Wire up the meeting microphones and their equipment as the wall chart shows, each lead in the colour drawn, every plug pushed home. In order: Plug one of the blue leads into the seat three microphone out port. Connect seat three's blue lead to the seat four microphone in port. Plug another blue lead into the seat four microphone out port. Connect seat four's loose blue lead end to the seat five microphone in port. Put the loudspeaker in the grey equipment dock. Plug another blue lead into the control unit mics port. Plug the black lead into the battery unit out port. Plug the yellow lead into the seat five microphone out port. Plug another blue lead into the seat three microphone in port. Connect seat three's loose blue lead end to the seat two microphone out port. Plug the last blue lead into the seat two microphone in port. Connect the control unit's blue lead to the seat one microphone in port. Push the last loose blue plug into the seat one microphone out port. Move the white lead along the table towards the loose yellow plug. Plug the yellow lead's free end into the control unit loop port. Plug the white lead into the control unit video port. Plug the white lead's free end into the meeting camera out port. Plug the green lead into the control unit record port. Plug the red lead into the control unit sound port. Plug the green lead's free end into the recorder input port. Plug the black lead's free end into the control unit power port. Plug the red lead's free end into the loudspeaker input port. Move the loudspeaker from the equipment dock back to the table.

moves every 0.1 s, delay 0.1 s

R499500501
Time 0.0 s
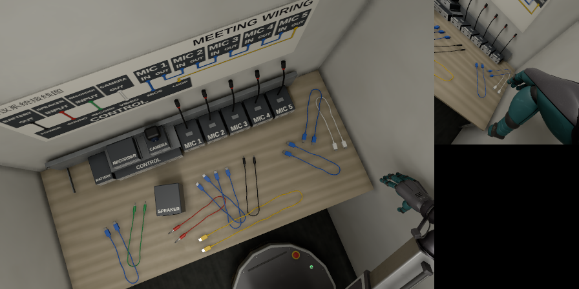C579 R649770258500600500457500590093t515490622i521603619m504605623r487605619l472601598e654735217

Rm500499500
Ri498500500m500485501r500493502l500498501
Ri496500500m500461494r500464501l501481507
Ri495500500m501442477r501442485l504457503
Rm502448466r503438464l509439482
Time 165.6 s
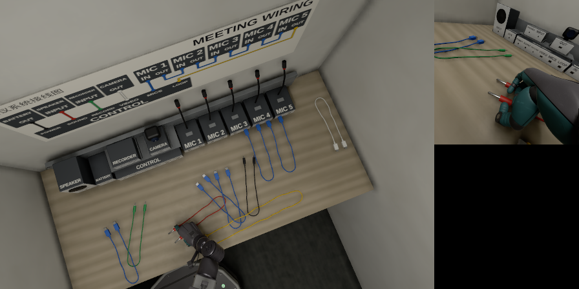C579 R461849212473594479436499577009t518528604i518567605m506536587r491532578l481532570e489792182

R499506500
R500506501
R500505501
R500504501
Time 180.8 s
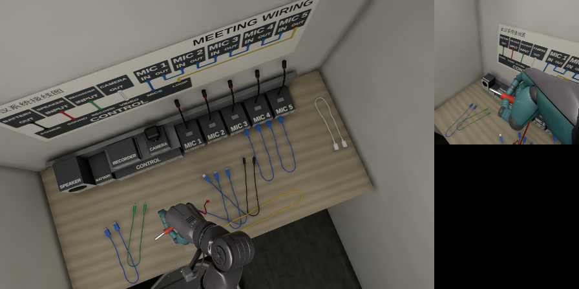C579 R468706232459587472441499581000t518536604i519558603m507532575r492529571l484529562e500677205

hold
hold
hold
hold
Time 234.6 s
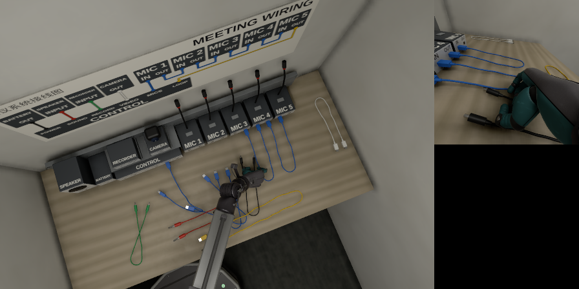C579 R539851289500587549600500501012t517525604i518568605m506536587r491531578l482532570e505800239

R500501507
R499500506t501502499
R499500506t501502499
R499500507
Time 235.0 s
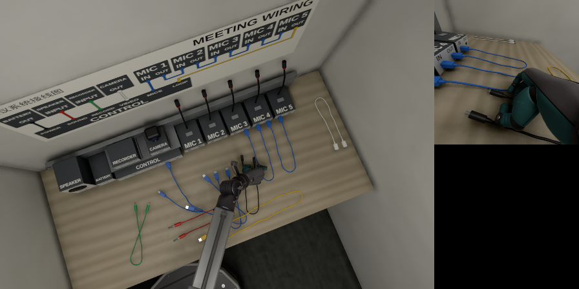C579 R539851291500587549600500501010t517527604i518568605m506536587r491531578l482532570e506800241

R500500507t500502500
R500500507
R500501506
R499501507
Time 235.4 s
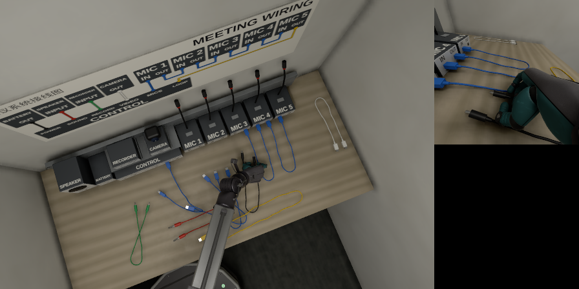C579 R539851294500587549600500501009t518528604i518568605m506536587r491531578l482532570e506801244

R499500507
R499500507
R500501506
R500501505i500499500
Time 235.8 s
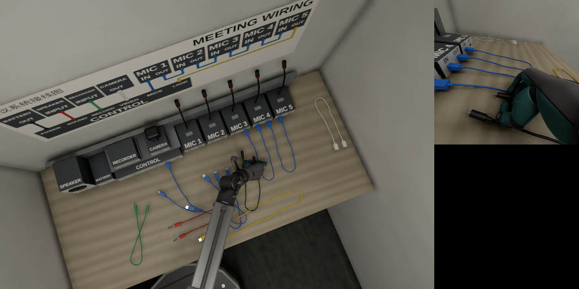C579 R539851296500587549600499501008t518529604i518568605m506536587r491531578l482532570e506801246

R500502503i500499501
R500503502
Rt500499500
hold
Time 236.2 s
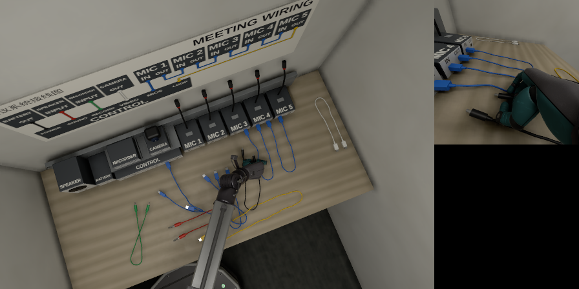C579 R539851297500587549600499501008t518529604i518567605m506536587r491531578l482532570e506801247

hold
hold
Ri500501501
hold
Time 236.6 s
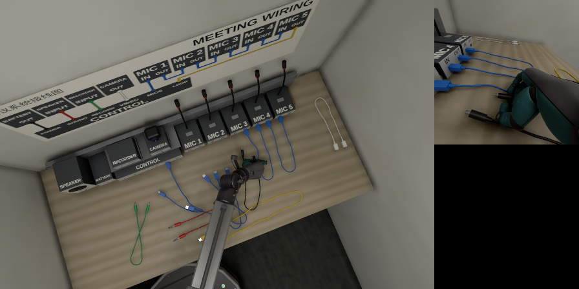C579 R539851297500587549600499501008t518528604i518567605m506536587r491531578l482532570e506801247

hold
hold
Ri499501501
hold
